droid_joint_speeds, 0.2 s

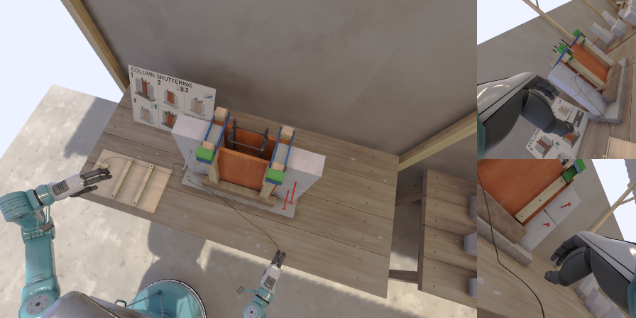R joints 70 100 -92 138 139 63 -60, 510 -434 106, 70 -21 -68, 67 -13 73, 24, tips 15 27 125, 21 67 126, 4 66 126. L joints 76 45 0 122 78 -87 2, 556 236 363, 50 -28 -82, -57 61 -56, 66, tips 15 -6 125, 21 -87 126, 4 -87 126. Torso joints 96. Base. Camera 460 -259 1203, 35 8 -93, 29 -96 2

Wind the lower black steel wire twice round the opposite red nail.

[0.00, -0.25, 0.03, 0.07, 0.30, 0.41, -0.36, 0.76, 0.000, 0.007, 0.000, 0.000, -0.008, 0.000, 0.000, -0.005, 0.002, 0.00, 0.00, 0.00, 0.00, 0.00, 0.00, 0.00, 0.31, 0.000, 0.000, 0.000, 0.000, 0.000, 0.000, 0.000, 0.000, 0.000, 0.000, 0.000, 0.000, 0.00]
